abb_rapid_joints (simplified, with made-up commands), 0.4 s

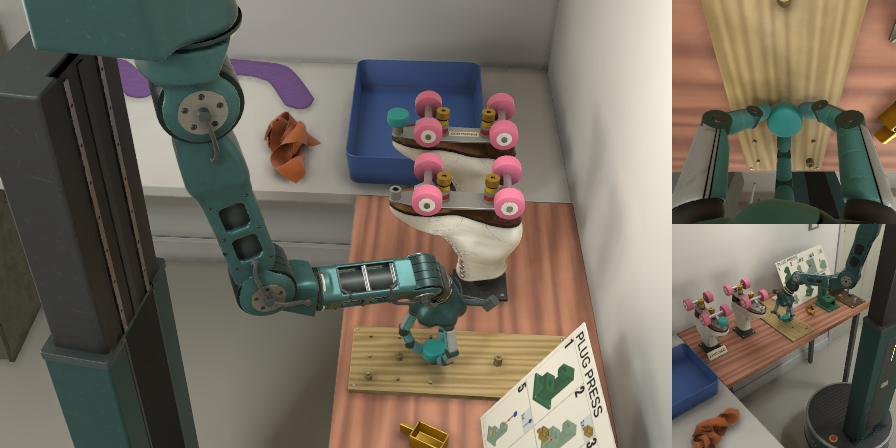R joints -29 4 78 30 -53 129, 381 219 46, 0 0 -100, -38 -93 0, 38, tips 0 -26 152, 24 14 152, -24 14 152. Torso joints 830. Base. Camera 466 -884 1261, -18 75 -64, 98 22 -2
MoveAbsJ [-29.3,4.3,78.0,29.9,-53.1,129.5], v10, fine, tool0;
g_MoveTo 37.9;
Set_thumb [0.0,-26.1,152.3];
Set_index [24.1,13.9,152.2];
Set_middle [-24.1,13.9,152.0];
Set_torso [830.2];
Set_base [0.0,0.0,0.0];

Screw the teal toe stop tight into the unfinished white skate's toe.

MoveAbsJ [-29.4,3.5,82.5,28.7,-56.3,131.5], v50, fine, tool0;
g_MoveTo 21.7;
Set_thumb [0.0,-16.8,149.2];
Set_index [14.5,8.6,148.5];
Set_middle [-15.9,8.8,148.9];
